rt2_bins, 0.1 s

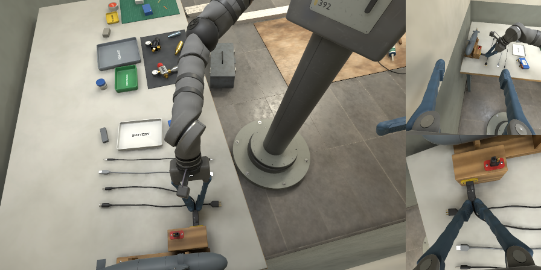R 720 13 45, 31 34 -89, 75 -66 0, 4. L 467 283 370, 76 -41 -51, -53 -84 -11, 124. Camera 789 137 713, -33 -35 -88, -69 73 -3

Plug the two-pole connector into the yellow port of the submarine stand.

0 128 128 128 128 128 128 255 128 128 128 128 128 128 0
